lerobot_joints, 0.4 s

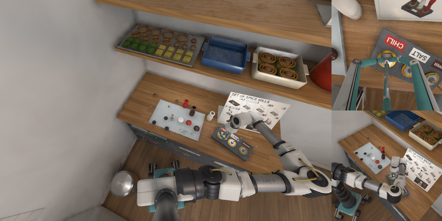R joints 51 104 -64 111 -87 75 -31, 323 -501 54, -1 0 -100, -77 -64 1, 11, tips 0 -12 198, 10 6 199, -10 6 199. Torso joints 363. Base. Camera 66 -18 1011, 48 -4 -87, -10 -100 -1
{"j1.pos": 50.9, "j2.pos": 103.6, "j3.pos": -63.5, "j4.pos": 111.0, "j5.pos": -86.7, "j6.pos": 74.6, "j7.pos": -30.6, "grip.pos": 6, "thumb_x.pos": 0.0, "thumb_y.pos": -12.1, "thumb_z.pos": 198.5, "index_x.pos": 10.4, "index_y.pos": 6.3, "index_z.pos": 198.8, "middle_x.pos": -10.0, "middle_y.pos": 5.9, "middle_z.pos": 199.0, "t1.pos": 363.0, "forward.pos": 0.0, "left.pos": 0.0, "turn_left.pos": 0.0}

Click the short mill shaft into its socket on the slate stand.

{"j1.pos": 49.9, "j2.pos": 102.9, "j3.pos": -64.7, "j4.pos": 110.5, "j5.pos": -87.4, "j6.pos": 72.8, "j7.pos": -27.5, "grip.pos": 0, "thumb_x.pos": 0.0, "thumb_y.pos": 2.8, "thumb_z.pos": 193.6, "index_x.pos": -9.4, "index_y.pos": -5.1, "index_z.pos": 189.8, "middle_x.pos": 9.9, "middle_y.pos": -6.8, "middle_z.pos": 190.0, "t1.pos": 362.9, "forward.pos": -0.1, "left.pos": 0.0, "turn_left.pos": 0.0}
